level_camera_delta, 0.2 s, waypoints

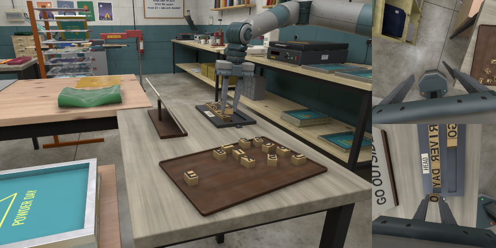R 156 288 930, -9 100 -3, 99 9 7, 31. L 364 142 316, 0 100 0, -64 0 77, 128. Base. Camera 361, 0 35 94, 100 1 0

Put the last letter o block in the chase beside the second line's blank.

R512506580501488502470 L500500500500500500500
